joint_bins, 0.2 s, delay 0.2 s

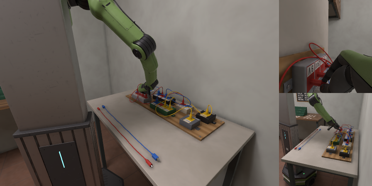R joints -33 42 67 26 -23, 288 -498 885, 58 -51 -64, 67 75 2, 0, tips 15 41 123, 17 58 126, 7 45 63, -10 43 56. Torso joints 926. Base. Camera -649 -234 1258, 91 -20 -36, -23 -97 -2

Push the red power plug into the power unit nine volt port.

125 130 135 129 128 1 128 124 129 128 130 129 128 128 130 128 127 130 128 128 128 128
